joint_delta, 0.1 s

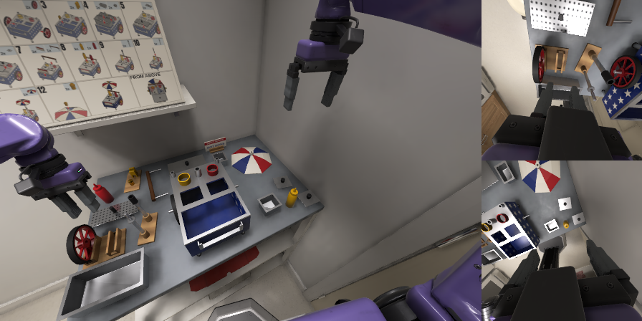R joints 169 14 15 73 122 122 148, 477 -260 406, 0 0 -100, 0 -100 0, 94. L joints 156 51 23 99 -10 -111 66, 440 346 182, -24 -10 -97, 18 -98 5, 34. Torso joints 670. Base. Head -12 43. Camera 131 -17 571, 71 -15 -68, -21 -98 0

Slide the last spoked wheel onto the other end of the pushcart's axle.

L496510448440521420486500
